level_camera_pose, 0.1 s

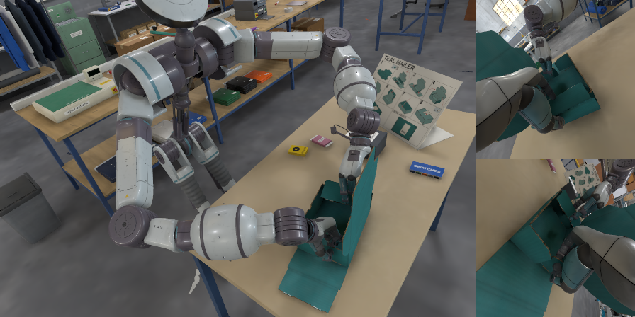R 155 831 568, 35 91 -23, 56 -1 83, 0, tips 25 47 133, 28 66 135, 9 56 79. L 255 797 774, 0 99 -15, 45 14 88, 32, tips 21 -24 153, 22 -96 155, 9 -56 79. Base. Camera 1673, -10 60 80, 99 17 0
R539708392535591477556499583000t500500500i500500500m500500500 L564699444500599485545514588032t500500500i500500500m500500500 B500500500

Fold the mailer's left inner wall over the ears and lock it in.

R539707392535591477556499583000t503517491i504484489 L564699444500599486545512589016t503468492i505534492
